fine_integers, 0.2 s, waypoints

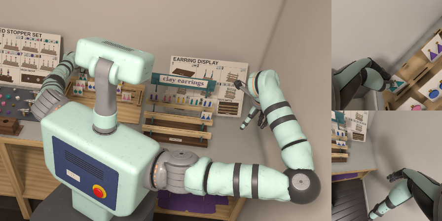R 358 -350 423, -23 13 -96, 84 -48 -26, 81, tips 13 -10 103, 18 89 104, 3 90 105. L 604 612 81, 10 4 -99, -89 -44 -10, 0, tips 12 -32 105, 17 -42 105, 3 -44 104. Base. Camera -461 -389 1089, 69 30 -65, 49 -87 11
35785,-34984,42256,-25101,-14572,1933,8060,1263,-1036,10330,1783,8900,10427,340,8964,10528,60443,61163,8091,-25944,16118,-908,0,1215,-3244,10452,1734,-4162,10521,321,-4360,10439,0,0,0

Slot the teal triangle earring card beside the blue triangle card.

35761,-34981,42267,-25105,-14575,1925,8060,1258,-1031,10331,1785,8896,10429,337,8960,10529,60454,61159,10095,-25938,16136,-913,0,1345,-4447,9954,1704,-3846,10288,330,-4098,10319,17,-17,1
